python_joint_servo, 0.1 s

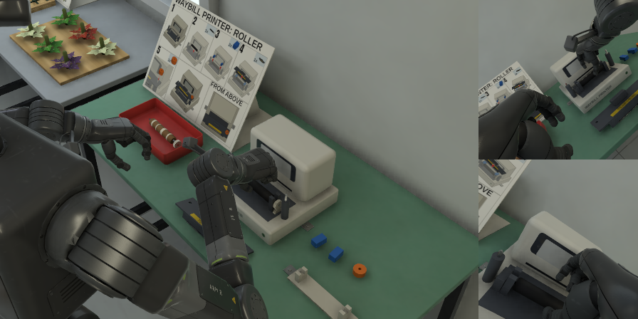R joints 27 15 -43 101 -15 -76 62, 536 -96 98, 33 2 -94, 92 -25 31, 27, tips 15 17 124, 15 76 126, 6 43 74, -10 41 64, -21 39 59. L joints 14 55 -37 134 26 -49 37, 383 139 152, 25 -24 -94, -83 44 -34, 35, tips 15 -22 125, 23 -71 125, 6 -71 125, -10 -40 66, -22 -39 60. Torso joints 363. Base. Camera -303 -647 1052, 61 44 -66, 58 -81 -1
right.servo_j([0.472, 0.266, -0.751, 1.760, -0.262, -1.329, 1.074])
right.gripper.move(0.027)
right.move_thumb(0.015, 0.017, 0.124)
right.move_index(0.015, 0.076, 0.126)
right.move_middle(0.006, 0.043, 0.074)
right.move_ring(-0.010, 0.041, 0.064)
right.move_little(-0.021, 0.039, 0.059)
left.servo_j([0.245, 0.960, -0.647, 2.341, 0.455, -0.849, 0.651])
left.gripper.move(0.035)
left.move_thumb(0.015, -0.022, 0.125)
left.move_index(0.023, -0.071, 0.125)
left.move_middle(0.006, -0.071, 0.125)
left.move_ring(-0.010, -0.040, 0.066)
left.move_little(-0.022, -0.039, 0.060)
torso.move(0.363)
base.move(0.000, 0.000, 0.000)

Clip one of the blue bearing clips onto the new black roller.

right.servo_j([0.490, 0.317, -0.726, 1.868, -0.200, -1.410, 1.036])
right.move_thumb(0.016, 0.018, 0.124)
right.move_middle(0.006, 0.044, 0.074)
right.move_ring(-0.010, 0.041, 0.065)
left.servo_j([0.245, 0.960, -0.647, 2.341, 0.454, -0.850, 0.651])
left.gripper.move(0.034)
left.move_index(0.023, -0.072, 0.125)
left.move_ring(-0.010, -0.041, 0.065)
left.move_little(-0.021, -0.039, 0.060)
